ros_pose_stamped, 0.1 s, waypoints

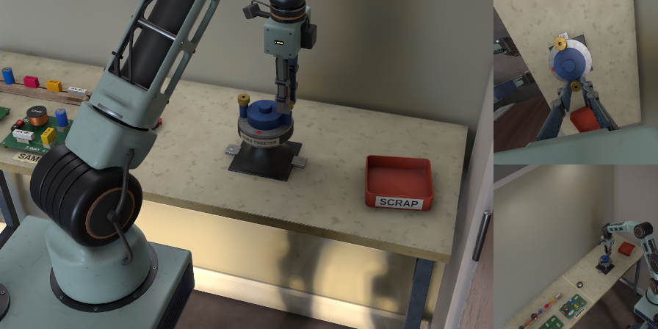R 566 -122 159, 0 0 -100, 100 -7 0, 23. Base. Camera -527 -402 944, 72 24 -64, 30 -95 -2
pose: {position: {x: 0.5663, y: -0.1217, z: 0.1594}, orientation: {x: 0.732, y: 0.682, z: 0.001, w: 0.001}}
gripper: {position: 0.0228}
base: {forward: 0.0000, left: 0.0000, turn_left: 0.000}

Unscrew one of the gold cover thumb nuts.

pose: {position: {x: 0.5645, y: -0.1226, z: 0.1614}, orientation: {x: 0.534, y: 0.846, z: -0.004, w: -0.001}}
gripper: {position: 0.0153}
base: {forward: 0.0003, left: -0.0004, turn_left: 0.000}
